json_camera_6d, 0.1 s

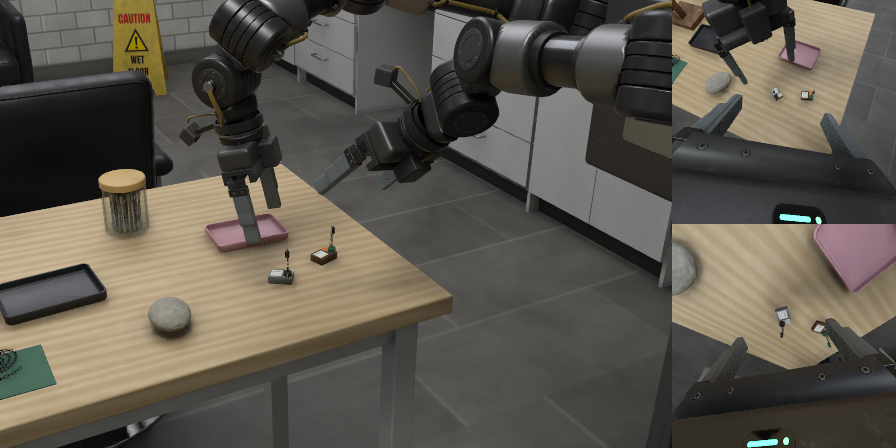R -105 -11 1207, 20 90 39, 17 -42 89, 110. L 27 -57 1131, -60 45 66, 71 -8 70, 110. Camera 620, 1 -90 -44
{"right": {"position": [-0.105, -0.011, 1.207], "rotation": [-0.965, 0.113, 0.237, 0.170, -0.419, 0.892], "gripper": 0.110}, "left": {"position": [0.027, -0.057, 1.131], "rotation": [-0.368, -0.889, 0.272, 0.711, -0.081, 0.699], "gripper": 0.110}}

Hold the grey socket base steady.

{"right": {"position": [-0.108, 0.005, 1.211], "rotation": [-0.971, 0.119, 0.205, 0.136, -0.432, 0.892], "gripper": 0.110}, "left": {"position": [0.010, -0.042, 1.148], "rotation": [-0.477, -0.876, 0.065, 0.529, -0.228, 0.817], "gripper": 0.110}}
